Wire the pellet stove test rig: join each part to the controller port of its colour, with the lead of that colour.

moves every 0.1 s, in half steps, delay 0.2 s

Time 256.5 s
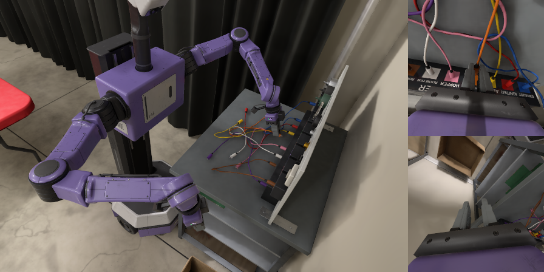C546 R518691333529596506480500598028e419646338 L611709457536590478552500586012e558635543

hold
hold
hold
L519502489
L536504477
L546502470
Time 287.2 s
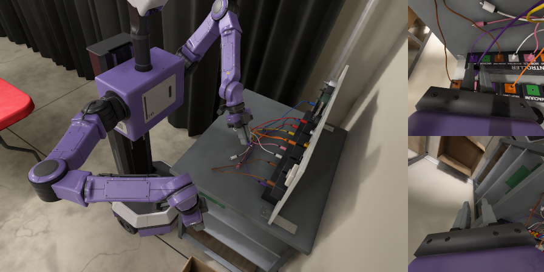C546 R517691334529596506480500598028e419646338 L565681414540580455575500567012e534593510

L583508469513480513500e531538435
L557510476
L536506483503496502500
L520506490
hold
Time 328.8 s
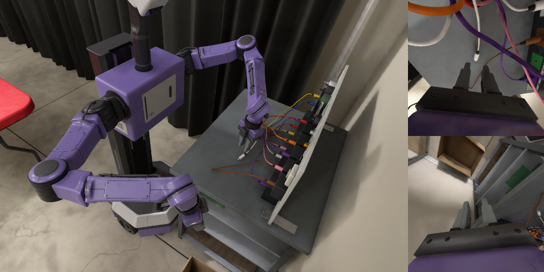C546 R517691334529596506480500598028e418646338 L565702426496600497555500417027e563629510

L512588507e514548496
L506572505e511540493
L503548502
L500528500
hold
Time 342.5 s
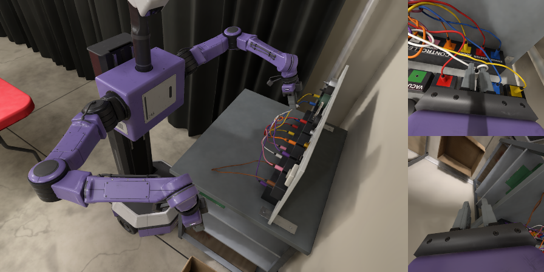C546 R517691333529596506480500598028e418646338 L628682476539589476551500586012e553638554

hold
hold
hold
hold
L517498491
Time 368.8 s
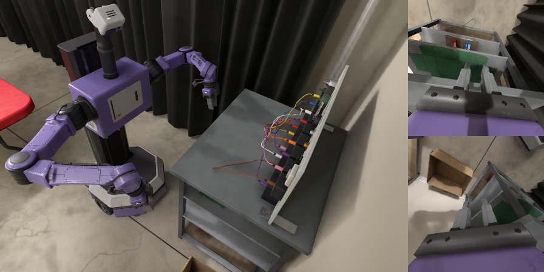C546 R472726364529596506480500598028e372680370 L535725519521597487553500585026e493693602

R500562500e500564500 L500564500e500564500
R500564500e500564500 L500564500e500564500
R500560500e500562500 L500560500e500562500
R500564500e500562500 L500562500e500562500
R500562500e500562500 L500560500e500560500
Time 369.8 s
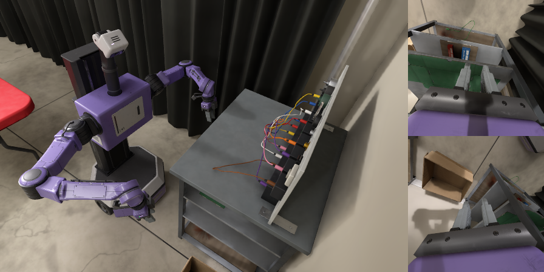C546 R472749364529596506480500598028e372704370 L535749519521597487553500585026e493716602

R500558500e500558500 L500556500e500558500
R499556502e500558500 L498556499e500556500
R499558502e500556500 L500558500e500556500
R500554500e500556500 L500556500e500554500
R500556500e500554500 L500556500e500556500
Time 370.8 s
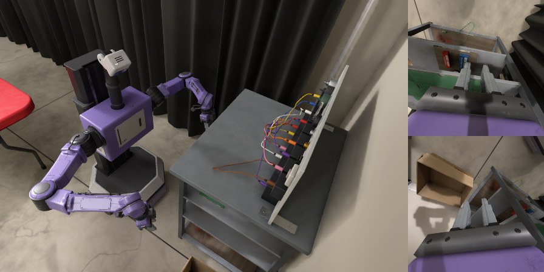C546 R472771365529596506480500598028e372725370 L535770519521597487553500585026e493738601

R500552500e500552500 L500552500e500552500
R500550500e500550500 L500550500e500550500
R500548500e500550500 L499548502e500548500
R500548500e500550500 L500548500e500550500
R500546500e500550500 L500546500e500548500
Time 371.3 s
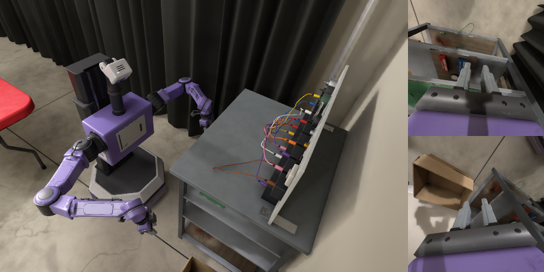C546 R472782364529596506480500598028e372737370 L535781519521597487553500585026e493750602

R500540500e500546500 L500540500e503546500
R500532500e500540500 L500532500e503540500
R498522499e500532500 L500522500
R500512500e500520500 L500514500
R500506500e500508500
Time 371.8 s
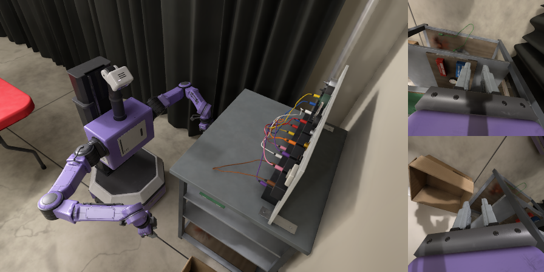C546 R472790365529596506480500598028e373745370 L535789519521597487553500585026e493758601

hold
hold
hold
R500504500 L500504500
R500514500e500514500 L500514500e500514500
R500532500e500530500 L500530500e500530500
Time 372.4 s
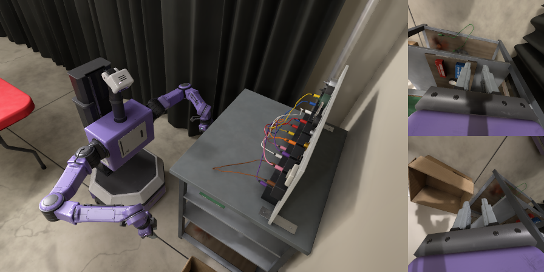C546 R472791364529596506480500598028e373746370 L535790519521597487553500585026e493759601

R500552500e500546500 L500550500e499546502
R500564500e497556500 L500564500e499556502
R500568500e497560500 L500568500e499562502
R500568500e497564500 L500570500e499566502
R500566500e500564500 L500566500e500566500
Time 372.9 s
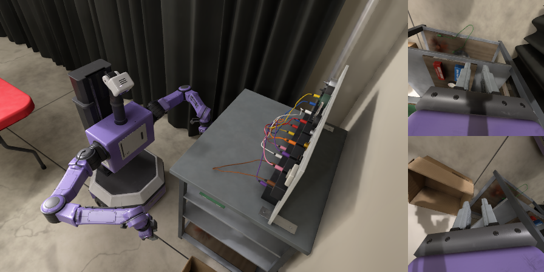C546 R472797364529596506480500598028e373752370 L535796519521597487553500585026e493764601

R500564500e500564500 L500566500e500566500
R500564500e500564500 L500562500e500564500
R500558500e500562500 L500558500e500562500
R500548500e500558500 L500546500e501556498
Re500540500 L500530500e503540500
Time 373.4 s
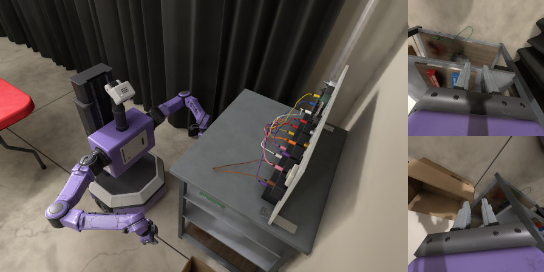C546 R472809364529596506480500598028e372764370 L535809519521597487553500585026e493777602

Le502524497
hold
R500502500
hold
hold
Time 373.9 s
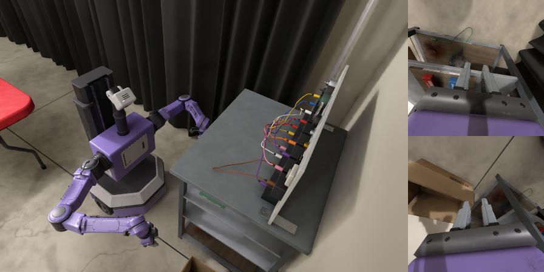C546 R471815364529596506480500598028e373771370 L535815519521597487553500585026e493784601

hold
L498530496
L499560492
L498606486502500501500
L498636480502500501503
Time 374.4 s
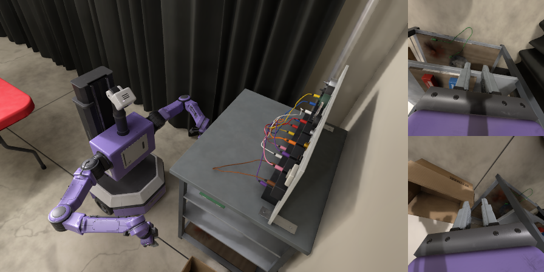C546 R471816364529596506480500598028e373771370 L535816519521597487553500585026e493784601

L499660476
L500672474502500501500
L503678474e548448464
L504680472e567438441
L507680472499502502500
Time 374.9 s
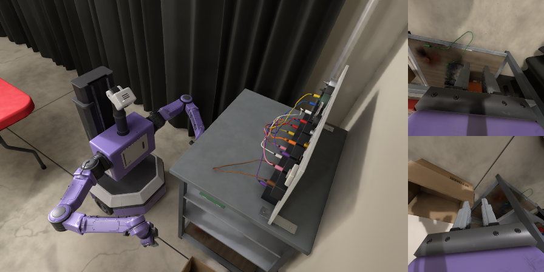C546 R472816364529596506480500598028e373771370 L535843515520597488552500585029e495783600

L508678471499502502500
L509676469
L510672467e581512371
L509652469e564536383
L508626473e546546406
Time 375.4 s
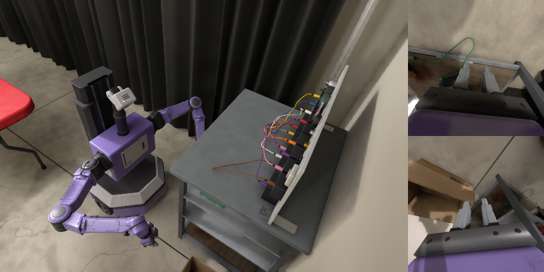C546 R471816364529596506480500598028e373771370 L537877510519598489552499585029e510772584

L506590479e528542435
L504560485
L503534490
L502518494
L502508497
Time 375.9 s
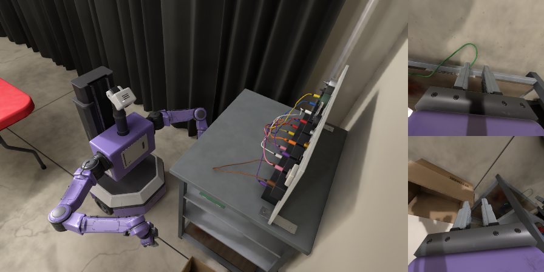C546 R472816364529596506480500598028e373771370 L538897506519598489553500585029e519779566

hold
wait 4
L501500498
hold
hold
hold
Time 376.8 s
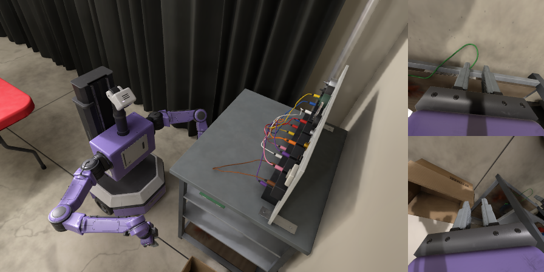C546 R472816364529596506480500598028e373771370 L539899505519598488553500585029e519780564

L502524497
L505548497
L507574495
L507584495
L504576495
L502560497
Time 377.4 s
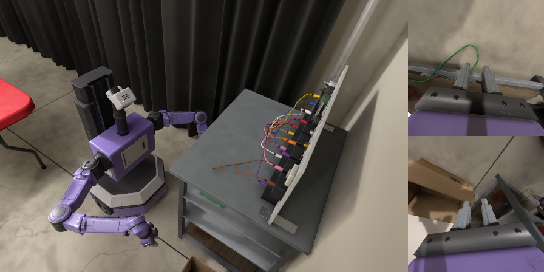C546 R472816364529596506480500598028e373771370 L540904505519598489553500585029e520783561

L501540498
L500524500
hold
hold
hold
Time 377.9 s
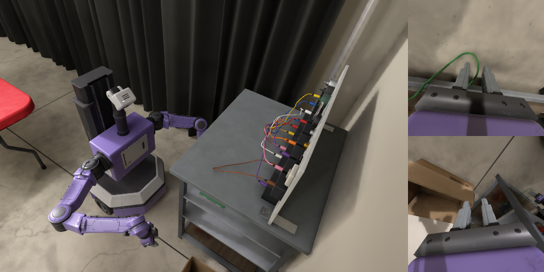C546 R472816364529596506480500598028e373771370 L540915504519598488553500585029e521791554

L502500501500500500471
hold
hold
hold
hold
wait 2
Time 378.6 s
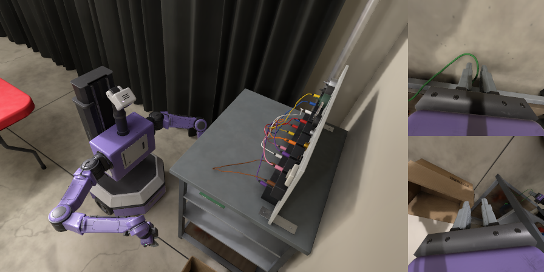C546 R472816364529596506480500598028e373771370 L540916504519598488553500585006e521791554

hold
L491476511
L484452523502500501500
L476424537
L472408542502500504500e482440588
L471396543502500504500e473440599
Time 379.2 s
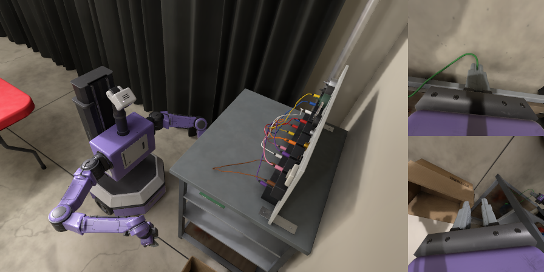C546 R472816364529596506480500598028e373771370 L539914505519598488553500585002e521789556

Re500498500 L472390542503500505500e464442601
L475386539503500505500e454448601
L477384535505500507500e445460602
L481382531504500508500e438478599
L482380526504500508500e429496600
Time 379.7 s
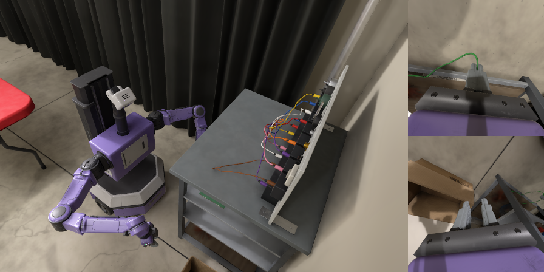C546 R472816364529596506480500598028e373771370 L534892514517598490553500585002e513776578

L484380520504500508500e427516593
L486378514
L491378511
L495376506
L499376502
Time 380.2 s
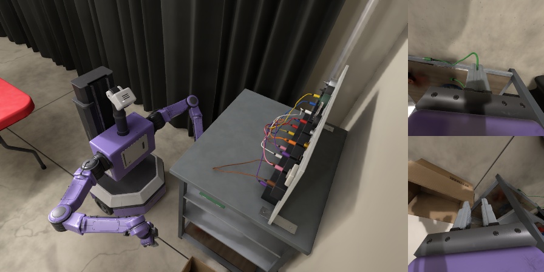C546 R472816364529596506480500598028e373771370 L532872519513599492552500585002e502777593

L501376498
L504376495500500497500
L506376492498500496500
L507376488498500493500
L508376486498500493500
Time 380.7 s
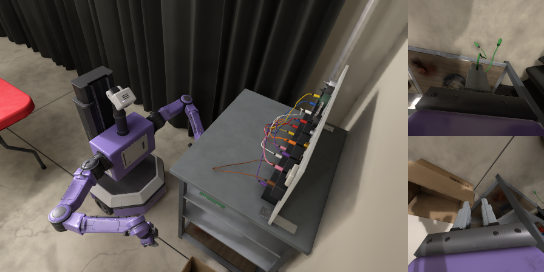C546 R472816364529596506480500598028e373771370 L531849519512599492552500585002e494785601

L508376483496500492500
L508378483495500491500
L507388485
L507402488495500493500
L505426491497500495500
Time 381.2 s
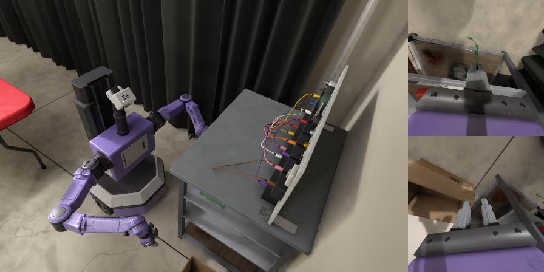C546 R472816364529596506480500598028e373771370 L533825516517598490552500585002e495782600

L503448492
L501470496
L502482497498500499500
hold
hold
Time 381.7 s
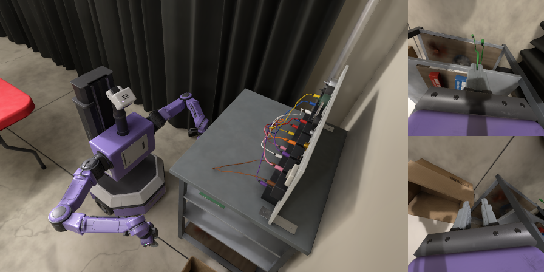C546 R472816364529596506480500598028e373771370 L533811514520597488552500585002e497777599

hold
hold
hold
hold
hold
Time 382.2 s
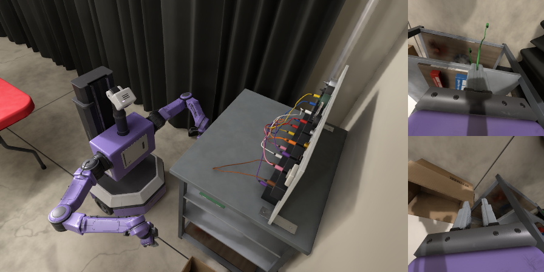C546 R472816364529596506480500598028e373771370 L534810514521597487552500585002e497777599

hold
hold
hold
hold
R500498500 L500498500
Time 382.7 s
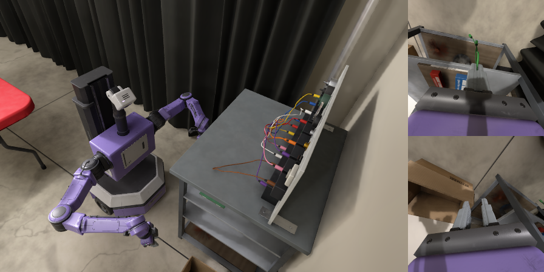C546 R472816364529596506480500598028e373771370 L534810514521597487552500585002e497777599

R500492500e500494500 L500492500e500494500
R500484500e500486500 L500484500e500486500
R500476500e500476500 L500476500e500476500
R500466500e500466500 L500466500e500466500
R500458500e500456500 L500458500e500458500
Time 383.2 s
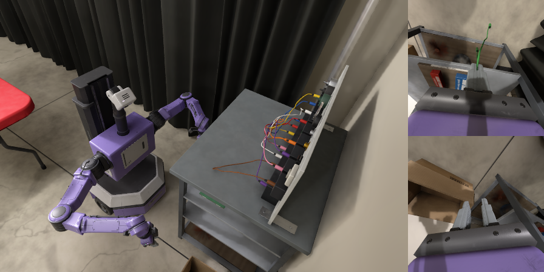C546 R472815364529596506480500598028e373771370 L534809514521597487552500585002e497776599

R500450500e500450500 L500450500e500450500
R500440500e500444500 L500440500e500444500
R500432500e500440500 L500432500e501440498
R500432500e500440500 L500432500e501440498
R500438500e500442500 L500438500e500442500
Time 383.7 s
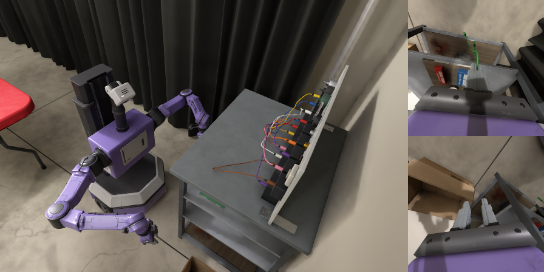C546 R472807364529596506480500598028e373763370 L534801514521597487552500585002e497768599

R499440502e500442500 L500440500e500442500
R500442500e500442500 L499442502e500442500
R500442500e500440500 L499440502e500440500
R500442500e500440500 L500440500e499440502
R500440500e500440500 L500440500e500438500
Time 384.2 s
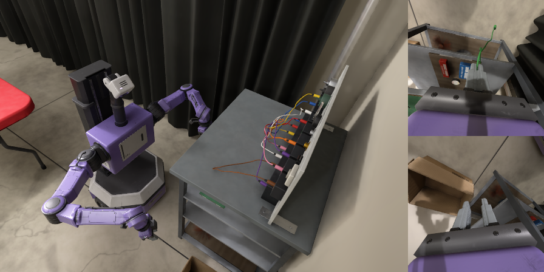C546 R472795365529596506480500598028e373751370 L534789514521597487552500585002e497757598

R500438500e500438500 L500438500e500438500
R500436500e500438500 L500436500e500438500
R500440500e500440500 L500438500e500440500
R500442500e500442500 L500442500e500442500
R500444500e500442500 L500444500e500442500
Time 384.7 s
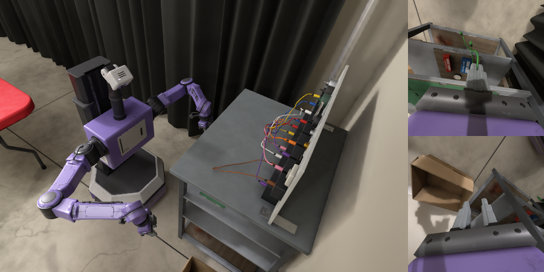C546 R472783364529596506480500598028e373740370 L534777514521597487552500585002e497745598

R500440500e500440500 L500440500e500440500
R500440500e500440500 L500440500e500440500
R499440502e500440500 L500440500e500440500
R500438500e500440500 L500438500e500440500
R500440500e500440500 L500440500e500440500
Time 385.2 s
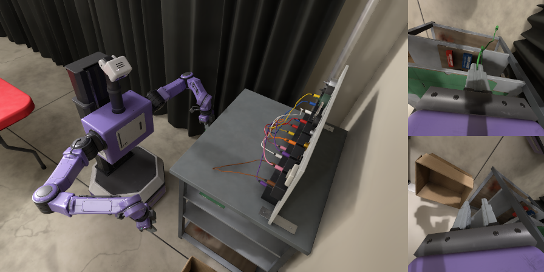C546 R472772364529596506480500598028e373729370 L534766514521597487552500585002e497734598

R498440499e500440500 L500440500e500440500
R500442500e500440500 L500442500e500440500
R500440500e500440500 L498440499e500440500
R500440500e500440500 L498440499e500442500
R500442500e500442500 L500440500e500442500
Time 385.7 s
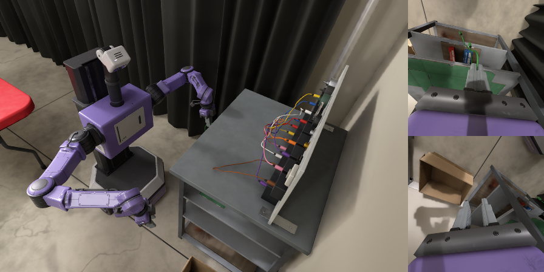C546 R471760364529596506480500598028e373717370 L534755514521597487552500585002e497723598

R500444500e500442500 L500444500e500442500
R500442500e500442500 L500442500e499442502
R500442500e500442500 L500444500e499442502
R499438502e500440500 L500438500e500440500
R499442502e500442500 L500440500e500442500
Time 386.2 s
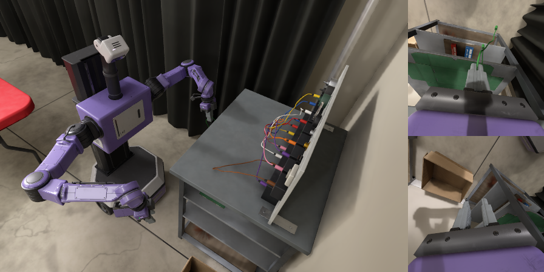C546 R472749364529596506480500598028e373706370 L534744514521597487552500585002e497712598

R500442500e500442500 L500440500e500442500
R500444500e500444500 L500444500e500444500
R500444500e500444500 L500444500e500444500
R500444500e500444500 L500444500e500444500
R500442500e500444500 L499442502e500444500
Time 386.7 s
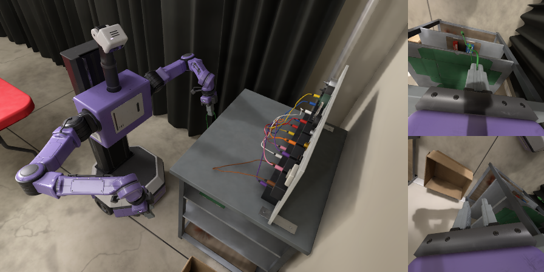C546 R471738364529596506480500598028e373695370 L534733514521597487552500585002e497701598

R500442500e500442500 L500442500e500442500
R500442500e500442500 L500442500e499442502
R500442500e500440500 L500442500e500440500
R500442500e500440500 L500442500e499442502
R500446500e500442500 L500446500e499444502
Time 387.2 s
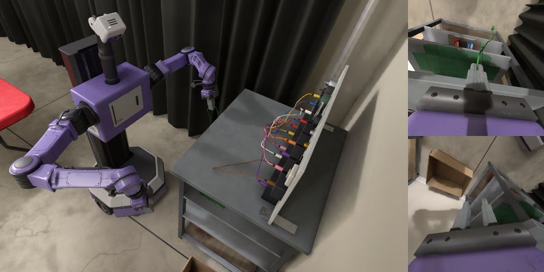C546 R472728365529596506480500598028e373684370 L534722514521597487552500585002e497690598

R500454500e498446499 L500454500e499448502
R500462500e498456499 L500462500e499456502
R500472500e498468499 L500472500e499468502
R500482500e500480500
L500490500
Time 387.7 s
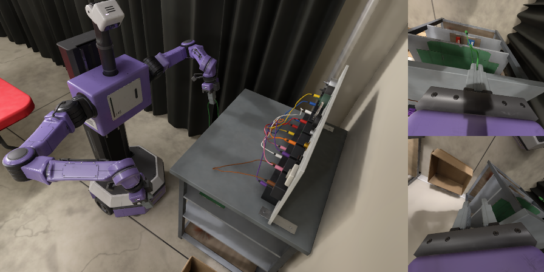C546 R472718364529596506480500598028e373674370 L534712514521597487553500585002e497679599

hold
hold
hold
hold
hold
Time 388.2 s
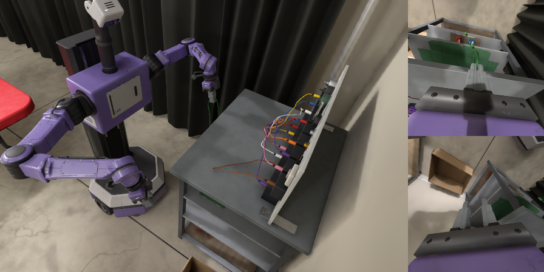C546 R472716364529596506480500598028e373671370 L534710514521597487553500585002e497677599

hold
hold
hold
hold
hold
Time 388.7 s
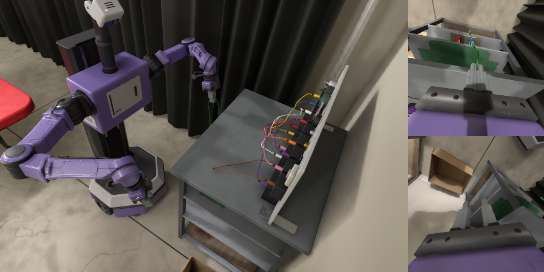C546 R472716364529596506480500598028e373671370 L534710514521597487552500585002e497677599

hold
hold
hold
hold
hold
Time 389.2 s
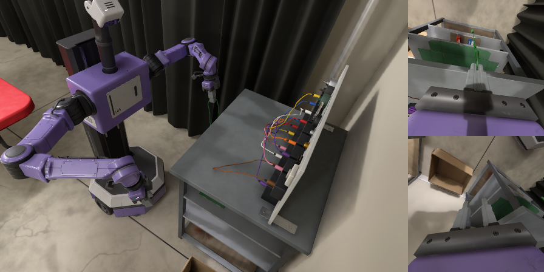C546 R472716364529596506480500598028e373671370 L534710514521597487552500585002e497677599

hold
hold
hold
hold
hold
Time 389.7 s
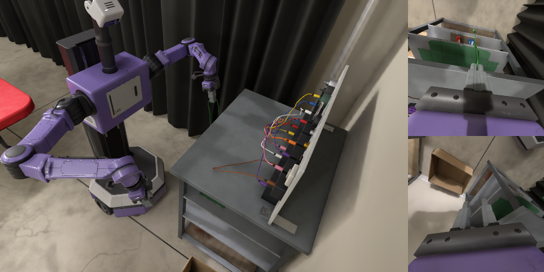C546 R472716364529596506480500598028e373671370 L534710514521597487552500585002e497677599

hold
hold
hold
hold
hold
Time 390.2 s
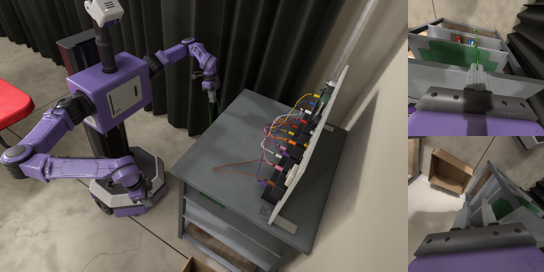C546 R472716364529596506480500598028e373671370 L534710514521597487552500585002e497677599

hold
hold
hold
hold
hold
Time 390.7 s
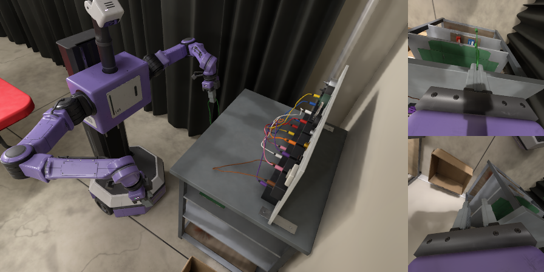C546 R472716364529596506480500598028e373671370 L534710514521597487552500585002e497677599

hold
hold
hold
hold
hold
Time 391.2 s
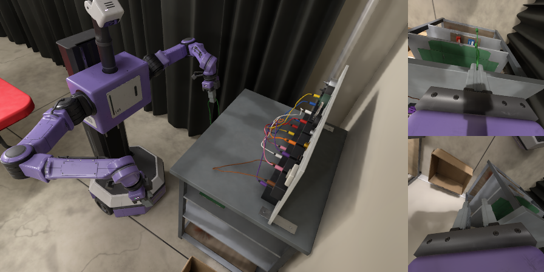C546 R472716364529596506480500598028e373671370 L534710514521597487552500585002e497677599

L498494499
L498470499498500496500
L497438498498500493500
L495396493495502491500
L495364491494502488500
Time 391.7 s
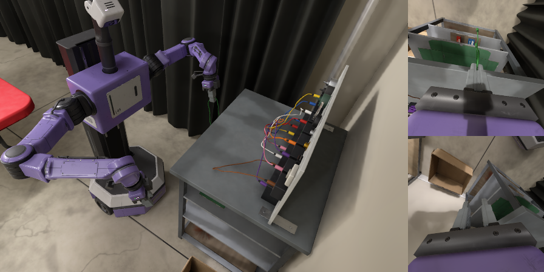C546 R472716364529596506480500598028e373671370 L534708514521597487552500585002e497677599

L491342485493502487500e513440480
L491330483491500485500e511428476
L490326477491500485500e513422467
L491324473491500485500e511414460
L492324468491500485500
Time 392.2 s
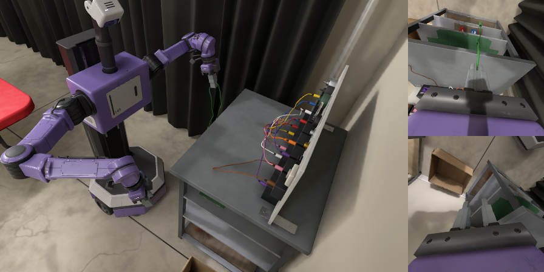C546 R472716364529596506480500598028e373671370 L532682512529594482553500585002e498668596

L491326463491500485500
L492328455491500485500
L494330447491500485500
L500334436493500487500e486394418
L504340424491500488500
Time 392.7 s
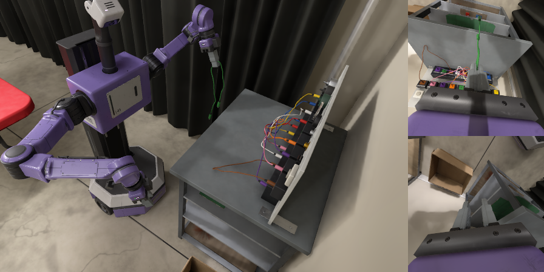C546 R472716365529596506480500598028e373671370 L531649505537590477553500585002e499650587

L513352406493500489500
L521368389
L534396369e486426346
L545428355e489444333
L557470347500500500500
